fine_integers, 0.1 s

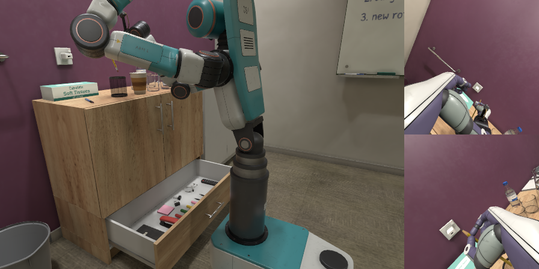R 729 81 1057, 76 57 -30, 60 -80 0, 0, tips 18 39 103, 20 54 103, 7 32 73, -8 29 66, -17 31 59. L 452 157 1229, 65 -71 -28, -73 -68 4, 93, tips 15 10 122, 21 -103 119, 4 -105 123, -13 -106 119, -28 -101 98. Camera -311 903 993, 49 -81 -31, -86 -51 -1
72886,8145,105689,-21498,-7229,-15830,0,1754,3883,10347,1955,5356,10299,675,3234,7296,-788,2932,6644,-1714,3096,5874,45240,15712,122914,20068,-8321,14762,9310,1498,968,12203,2127,-10339,11906,399,-10491,12290,-1257,-10562,11937,-2838,-10150,9843

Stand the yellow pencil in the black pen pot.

73024,8106,105023,-21501,-7229,-15829,0,1789,4275,10134,1999,4966,10067,667,3227,7275,-808,2954,6518,-1661,3106,5952,45241,15700,122917,20068,-8321,14763,9310,1496,967,12203,2127,-10338,11906,399,-10490,12291,-1257,-10563,11936,-2838,-10149,9843
